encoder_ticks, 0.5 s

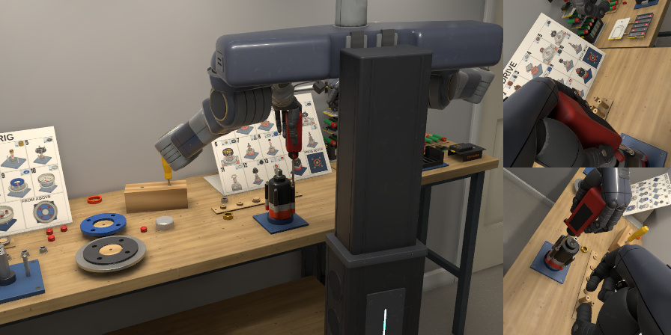R joints 50 82 -70 80 112 -92 -62, 477 -191 305, -1 -1 -100, -9 100 0, 7, tips 18 31 106, 18 63 108, 6 44 74, -10 40 66, -21 39 59. L joints 20 59 -68 117 37 -94 44, 417 -17 266, 3 -3 -100, -86 50 -5, 34, tips 25 -20 124, 21 -71 125, 4 -67 125, -12 -61 121, -28 -66 109. Torso joints 669. Base. Camera -989 464 743, 91 -23 -36, -26 -97 -2
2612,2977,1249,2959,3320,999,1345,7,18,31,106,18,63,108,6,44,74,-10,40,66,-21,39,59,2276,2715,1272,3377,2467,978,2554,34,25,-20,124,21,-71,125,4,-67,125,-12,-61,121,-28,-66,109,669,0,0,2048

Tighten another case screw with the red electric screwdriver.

2615,2978,1250,2966,3321,999,1349,7,18,30,107,18,62,108,6,43,74,-10,40,66,-21,39,59,2248,2739,1280,3387,2454,929,2628,19,22,-66,104,20,-45,117,5,-56,121,-12,-60,120,-28,-66,109,668,0,0,2048
